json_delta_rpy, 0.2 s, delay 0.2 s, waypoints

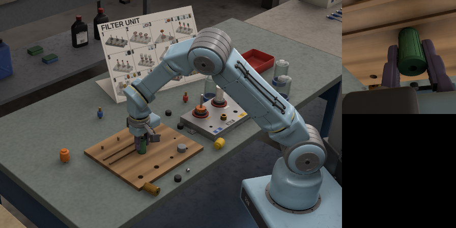R 467 -293 898, 0 0 -100, -87 -50 0, 28. Base. Camera 802 1040 1918, -26 -80 -55, -96 29 4

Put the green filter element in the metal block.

{"arm": {"position": {"x": 0.0, "y": 0.0, "z": 4.0}, "rotation": {"roll": -0.2, "pitch": -0.4, "yaw": 0.0}, "grip": 0.27}, "base": {"forward": -0.2, "left": -0.1, "turn_left": 0.0}}
